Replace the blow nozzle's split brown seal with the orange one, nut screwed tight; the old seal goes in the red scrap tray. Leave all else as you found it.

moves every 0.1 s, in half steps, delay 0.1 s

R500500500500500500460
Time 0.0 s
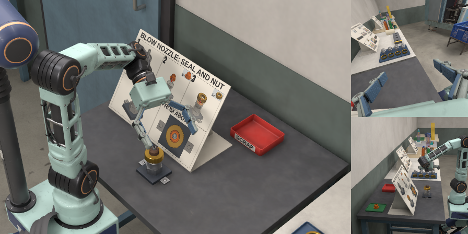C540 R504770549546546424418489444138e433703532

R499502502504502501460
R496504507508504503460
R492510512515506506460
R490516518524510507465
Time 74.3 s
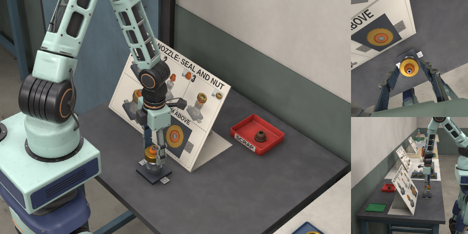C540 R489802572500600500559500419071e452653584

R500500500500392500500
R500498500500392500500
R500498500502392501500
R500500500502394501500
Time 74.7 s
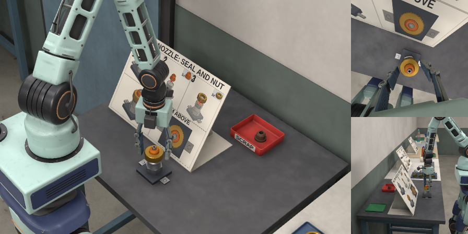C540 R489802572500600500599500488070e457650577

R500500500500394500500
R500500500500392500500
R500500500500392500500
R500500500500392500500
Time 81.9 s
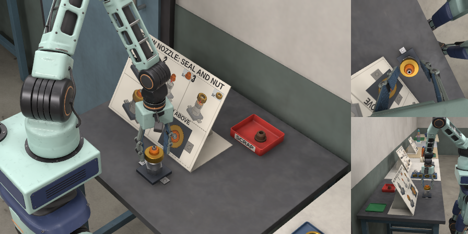C540 R489802571500600500415500448070e444661595

R500500500500390500500
R500500500500392500500
R500500500500394500500e516488484
R498500499500392500500
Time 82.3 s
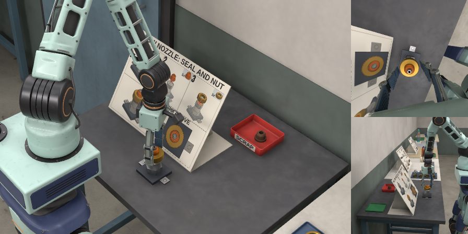C540 R489802571500600500480500402070e447658590

R500500500500390500500
R500500500500392500500
R500500500500392500500
R500500500500392500500
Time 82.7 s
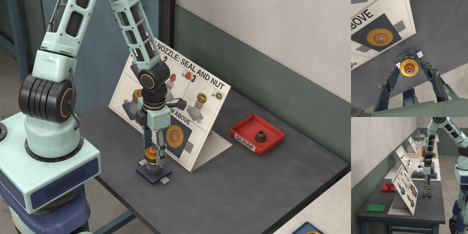C540 R489802571500600500559500419070e451654585

R501500498500394500500
R500500500500392500500
R500500500500392500500
R500500500500392500500
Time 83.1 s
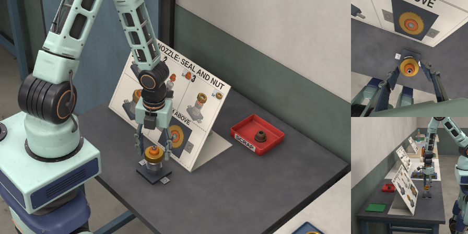C540 R489802571500600500599500488070e457651579

R500500500499394502500
R500498500499392502500
R500498500502392501500
R498500499502394501500
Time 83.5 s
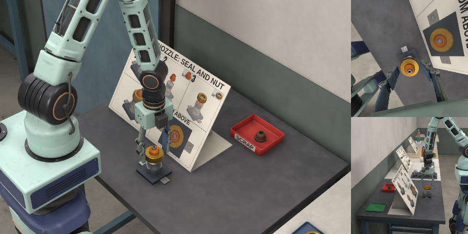C540 R489802572500600500576500565070e462649572

R500500500500394500500
R499500502500400500500
R500500500500438500500
hold
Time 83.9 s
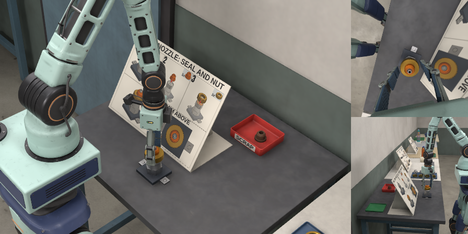C540 R489802571501600500518500598070e466648566

R499500502500498500500
R499500502500500500460
R500500500500500500460
R500500500500502500460
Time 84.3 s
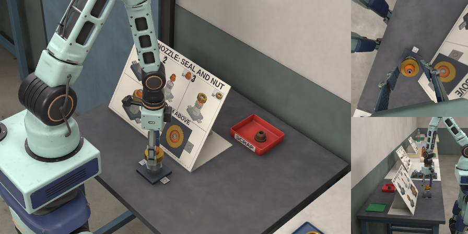C540 R489802571501600500507500600068e467647565

R500500500500502500460
R500500500500500500490
R500500500500500500490
R500500500500508500490
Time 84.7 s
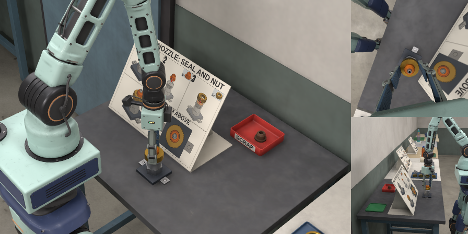C540 R489802572501600500508500600057e466647565

R501500498500546500500
R501500498500586500500
R501500498500606500500
R499500497500610500500
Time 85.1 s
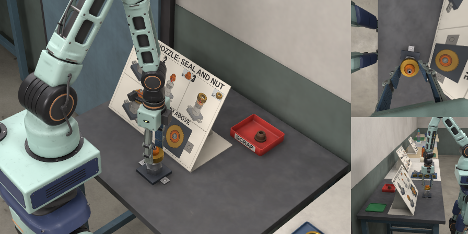C540 R489802572500600500549500587057e465648567

R499500497500608500500
R499500497500608500500e470512540
R499500497498610499500
R499500497497608501500
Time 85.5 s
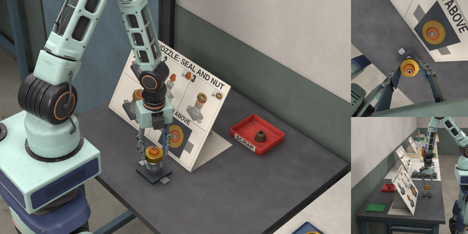C540 R489802572500600501594500533057e460649574

R499500497497608501500
R499500497500610500500
R499500497500608500500
R499500497499606502500
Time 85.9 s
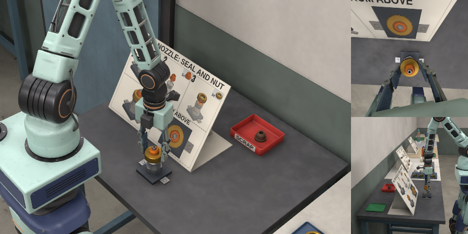C540 R490802572500600500583500444057e454652582

R499500497499608502500
R499500497500608500500
R498500499500608500500
R498500499500610500500
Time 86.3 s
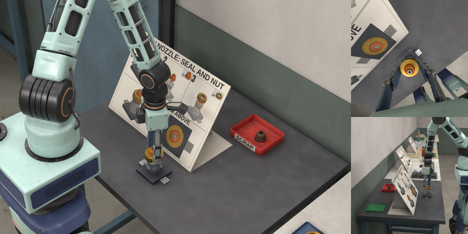C540 R490802572500600500516500401057e450656588

R498500499500608500500e479520524
R498500499500608500500
R498500499500608500500
R498500499500608500500
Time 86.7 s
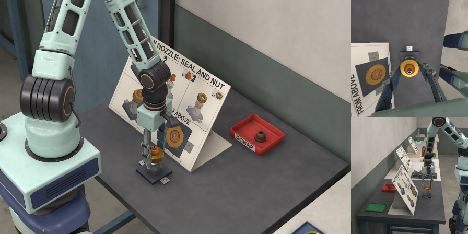C540 R490802571500600500438500421057e446659592

R498500499500608500500e482518519
R498500499500608500500
R500500500500610500500
R500500500500610500500e487516515
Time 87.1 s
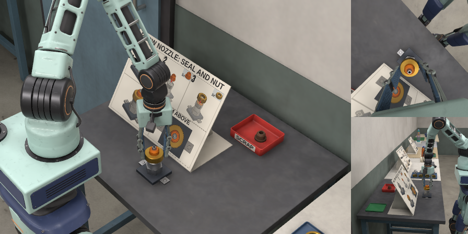C540 R489803571500600500400500491057e442663596

R500500500500608500500
R500500500500608500500
R500500500500610500500e488514511
R500500500500608500500
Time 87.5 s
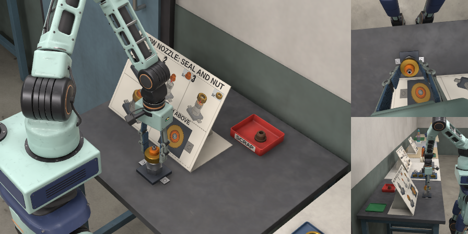C540 R489803571500600500426500567057e440665599

R501500498500608500500e491514510
R501500498500610500500
R501500498500608500500
R501500498500604500500e493512510
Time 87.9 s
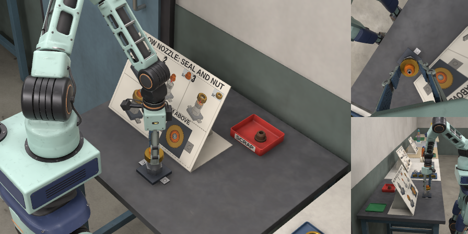C540 R489803572500600500498500600057e438668601

R501500498500564500500
R501500498503526499500
hold
hold
